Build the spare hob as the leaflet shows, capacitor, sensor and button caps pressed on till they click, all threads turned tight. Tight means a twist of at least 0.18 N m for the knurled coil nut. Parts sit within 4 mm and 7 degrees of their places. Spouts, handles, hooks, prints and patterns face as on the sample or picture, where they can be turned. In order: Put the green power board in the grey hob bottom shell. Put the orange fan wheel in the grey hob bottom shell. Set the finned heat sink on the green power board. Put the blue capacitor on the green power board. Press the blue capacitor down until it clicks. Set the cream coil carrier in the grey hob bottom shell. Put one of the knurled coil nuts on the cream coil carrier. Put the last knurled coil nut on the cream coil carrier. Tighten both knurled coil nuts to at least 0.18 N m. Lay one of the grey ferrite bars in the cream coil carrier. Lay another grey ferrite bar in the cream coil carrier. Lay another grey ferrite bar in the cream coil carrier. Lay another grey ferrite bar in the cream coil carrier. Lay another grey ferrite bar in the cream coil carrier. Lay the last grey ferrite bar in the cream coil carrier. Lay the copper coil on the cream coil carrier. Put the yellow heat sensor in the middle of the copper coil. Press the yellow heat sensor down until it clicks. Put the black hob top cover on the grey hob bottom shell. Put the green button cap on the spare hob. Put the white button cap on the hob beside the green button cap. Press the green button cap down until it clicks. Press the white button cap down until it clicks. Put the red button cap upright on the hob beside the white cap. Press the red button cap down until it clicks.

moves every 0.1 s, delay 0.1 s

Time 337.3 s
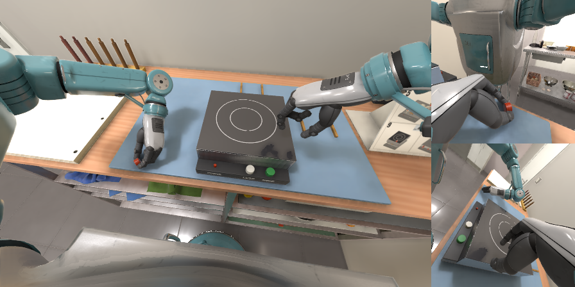C555 R543565304502600504413500550020t515522624i515572625m506543575e624528255 L443593299444571458441500580007t515470624i516440625m507456566e404536306

L501493501502500498500
L501495501504499495500
L502496502507498491500t501492498i501508498m500499499
L503495503509497488500t501495499i501504499
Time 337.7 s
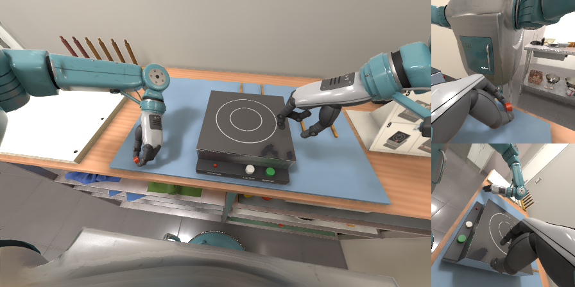C555 R543565304502600504413500550020t515522624i515572625m506543575e624528255 L444591299448576461440500580007t515470624i516440625m507456563e402533305

L503494503510496487500i501505499m500499500
L503494504511495486500m500500501
L504495504512495486500
L504496503512496486500
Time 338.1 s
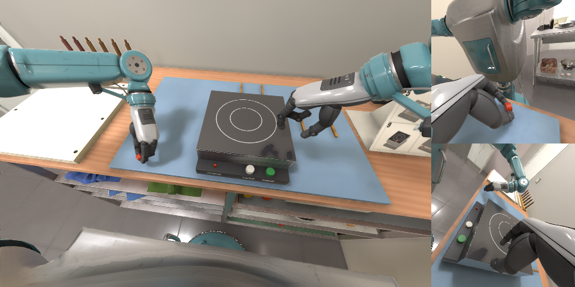C555 R543565304502600504413500550020t515522624i515572625m506543575e624528255 L446589301466589471435500576008t516471624i516439625m507455563e394532299

L504496503512496487500e479498482
L504496503512496487500e481497482
L504498503513496487500
L504499503513496487500
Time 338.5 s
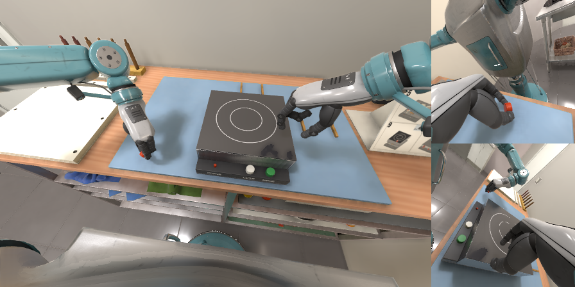C555 R543564304502600504413500550020t515522624i515572625m506543575e624528255 L449588303486598487431500572008t516471624i516439625m507455563e385531292

L505499503513496487500
L505500504513496487500
L505501504513495487500
L504502503513495487500
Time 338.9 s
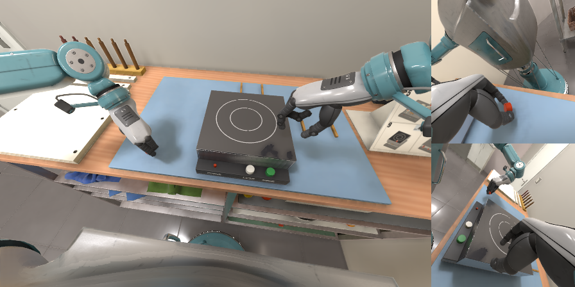C555 R543564304502600504413500550020t515522624i515572625m506543575e624528255 L452588306505600506426500567008t516471624i516439625m507455563e377533283

L504502502514496488500
L505503502514496488500
L505504503514496488500
L504505503515496489500
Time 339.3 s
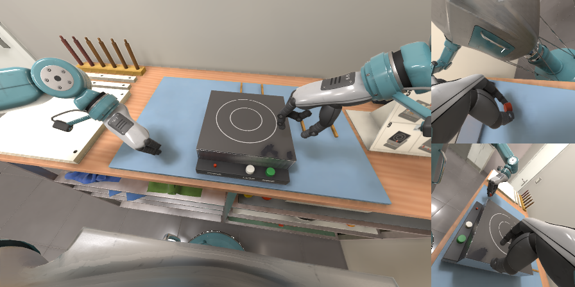C555 R543564304502600504413500550020t515522624i515572625m506543575e624528255 L454589307522594527422500562008t516471624i516439625m507455563e370536273

L504505502515496489500
L504505502515496489500
L504506502514496490500
L504506502513496491500
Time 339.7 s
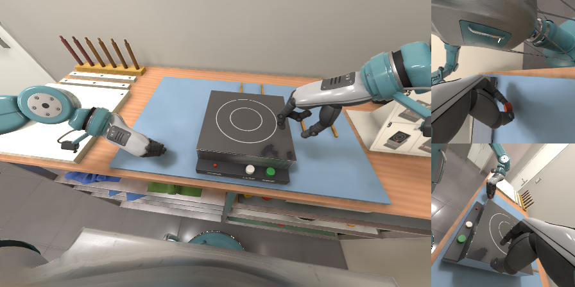C555 R543564304502600504413500550020t515522624i515572625m506543575e624528255 L457590309534581548418500558008t516471624i516439625m507455563e366539263

L503505501511497493500
L502503501507498495500
L501502500503499498500
hold
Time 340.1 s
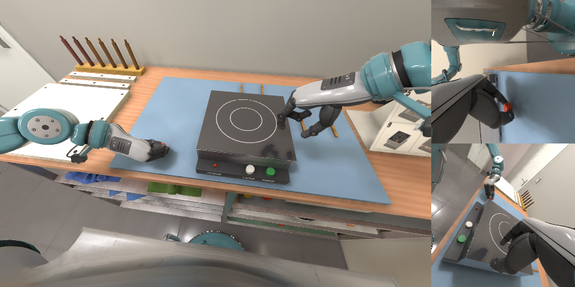C555 R543564304502600505413500550020t515522624i515572625m506543575e624528255 L458592310538571559416500554008t516471624i516439625m507455563e364540257

L500500500
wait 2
L500502500
L500505500
L500505500
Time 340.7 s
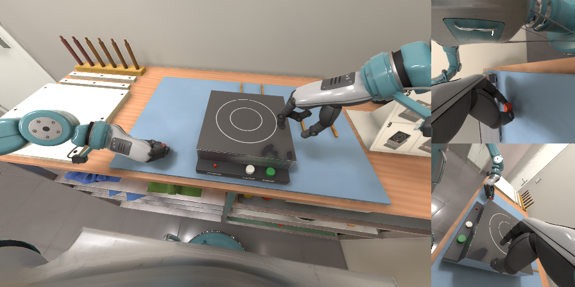C555 R543564304502600505413500550020t515522624i515572625m506543575e624528255 L458592310538571560416500554008t516471624i516439625m507455563e364540257

L500504500
hold
Lt501494499m500500501
L500501500500500500500t501492499i501508498
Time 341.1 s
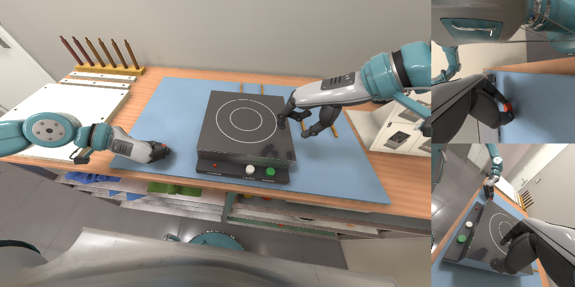C555 R543564304502600505413500550020t515522624i515572625m506543575e624528255 L458594310538570560416500554008t516471624i516439625m507455563e364541257

Lt501491498i501509497m499500500
Lt501493498i501507498m500500499
L500500501t501498499i501502499
L500499501t500501500i500499500m501500500
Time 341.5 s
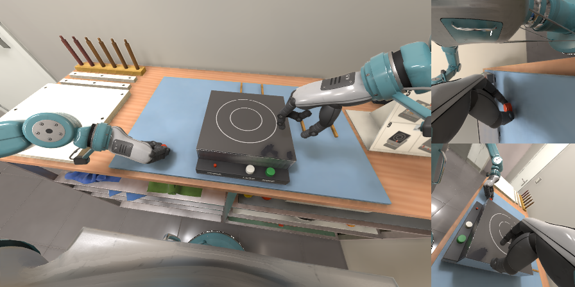C555 R543564304502600505413500550020t515522624i515572625m506543575e624528255 L458594310538570560416500554008t515471624i516440625m507455563e364541257

Lt500501500i500498500
L500499500t500502500i500498500
Lt500503500i500497500
L500499500t500504500i500496500
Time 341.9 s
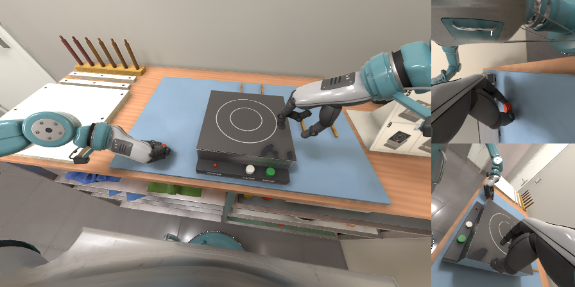C555 R543564304502600504413500550020t515522624i515572625m506543575e624528255 L458593310538570560416500554012t515473624i516437625m507455564e364541257

L500497500t500502500i500495500m499501503
L500494500t500500501m499500506
L500492500t500499500m499500506
L500491499t500501500i500498500m500500506
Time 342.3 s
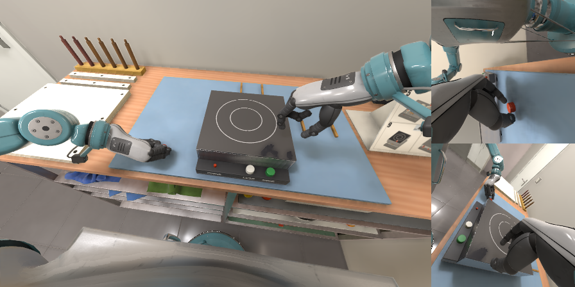C555 R543564304502600505413500550020t515522624i515572625m506543575e624528255 L458591311538570560416500554016t515475624i516432625m507456568e364540257

L500493500498499501500t500501500m500500502
L501496501496498503500i499499500m500500502
L501497502492497505500m500500502
L502496501488496506500m500501503
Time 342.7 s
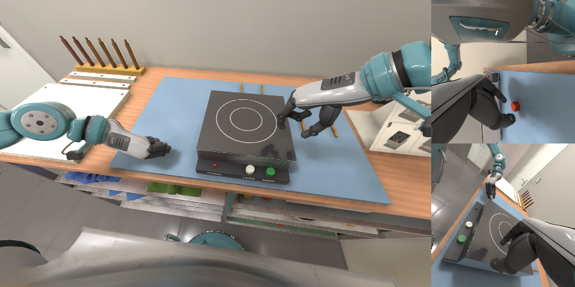C555 R543564304502600505413500550020t515522624i515572625m506543575e624528255 L458589311535574557415499553018t515476624i515431625m507456571e364540257

L502495501487496507500m500500502
L502496502486496508500
L501496503485495508500e509490524
L502496503485495508500
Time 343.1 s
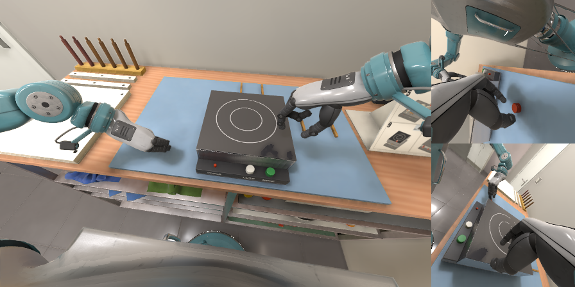C555 R543564304502600505413500550020t515522624i515572625m506543575e624528255 L458588311523587543412500547018t515476625i515431625m507456574e367538265

L502496502485495508500
L501497502485495507500
L501496502485495506500m500500501
L501496502486496506500
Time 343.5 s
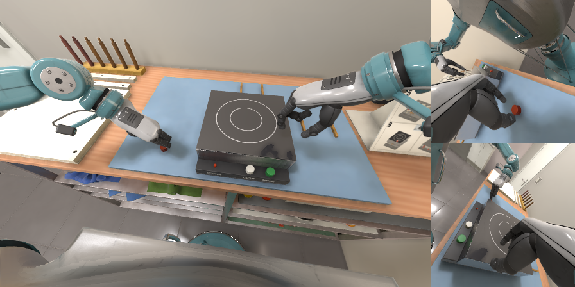C555 R543564304502600505413500550020t515522624i515572625m506543575e624528255 L458586311510597524409500540018t515476625i515431625m507456574e371534275

L501498502490497505500
L501499502494498503500
L500500501497499501500
L500500500
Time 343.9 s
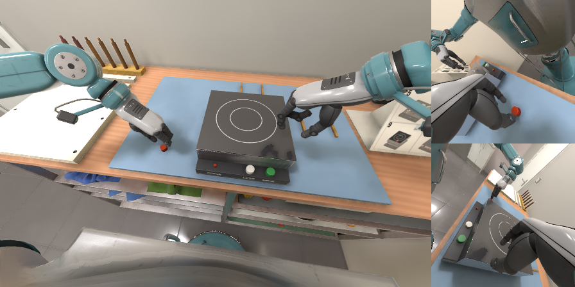C555 R543564304502600505413500550020t515522624i515572625m506543575e624528255 L458586311504599511407500537018t515476625i515431625m507456574e375533280

hold
hold
L499507501
L498515501
L498517501
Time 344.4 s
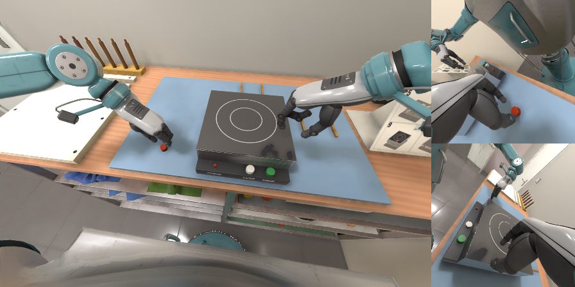C555 R543564304502600505413500550020t515522624i515572625m506543575e624528255 L458587311504599510407500537018t515476625i515431625m507456574e375533281

L499514501t500496500i500503500
L500508500t500494500i500505500
L500504500i500505500
Lt500495500i500505500
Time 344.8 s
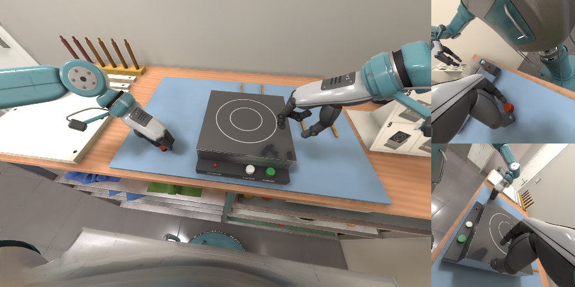C555 R543564304502600504413500550020t515522624i515572625m506543575e624528255 L458592311504599510407500537014t515473625i515433625m507456574e375535281

L500500500t500495500i501505500
Li501505500
Lt500497499i501504499m500500499
Lt501491497i501509497m500500497
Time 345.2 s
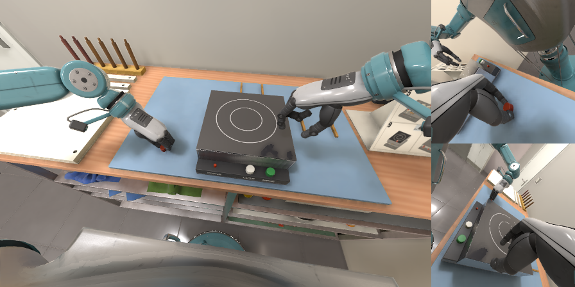C555 R543564304502600505413500550020t515522624i515572625m506543575e624528255 L458593311504599511407500537008t515469625i516437626m507456575e375535281

Lt501485495i502514495
L500499500t501484495i502515495m500500497
L500496500t501484495i502515495m500500497
L500493500m500500497
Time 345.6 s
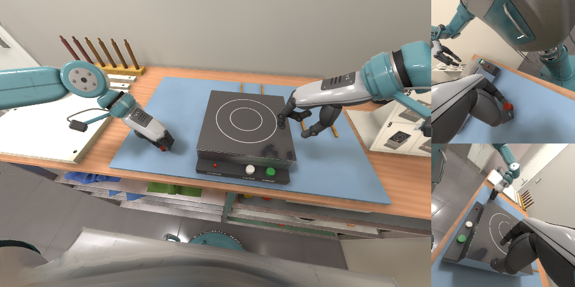C555 R543564304502600504413500550020t515522624i515572625m506543575e624528255 L458592311504599511407500537006t515468624i516438625m507456572e375535281

L500489500500499500500m500500497
L500483500m500500497
L502471500
L505461498m500500497e502485501
